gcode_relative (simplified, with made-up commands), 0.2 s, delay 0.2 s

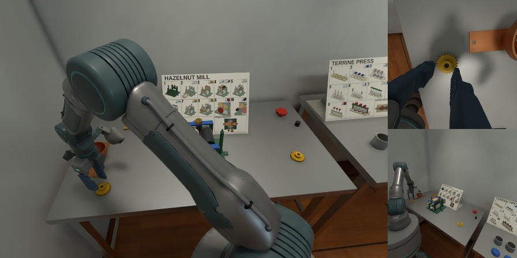R 404 474 62, -1 0 -100, 94 -35 0, 38. Base. Camera -80 147 713, 74 -6 -67, -9 -100 -2

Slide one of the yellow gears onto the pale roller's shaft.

G91 G1 X-0.4 Y1.0 Z-18.4 A0.3 B-0.3 C0.5 S43.0
